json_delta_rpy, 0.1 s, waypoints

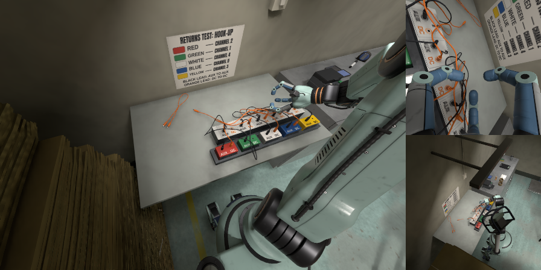R 387 -262 1063, 68 44 -58, 68 -67 29, 41, tips 0 -28 133, 24 14 133, -25 14 133. Base. Camera 39 189 1503, 51 -17 -85, -31 -95 0

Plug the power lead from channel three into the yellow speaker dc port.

{"arm": {"position": {"x": 32.5, "y": 44.8, "z": 15.0}, "rotation": {"roll": -8.7, "pitch": 2.2, "yaw": 14.7}, "grip": 0.28, "thumb": {"thumb_x": 0.0, "thumb_y": -0.3, "thumb_z": 0.0}, "index": {"index_x": 0.3, "index_y": 0.8, "index_z": -0.9}, "middle": {"middle_x": 0.1, "middle_y": 0.1, "middle_z": 0.3}}, "base": {"forward": -0.3, "left": -1.0, "turn_left": 0.0}}
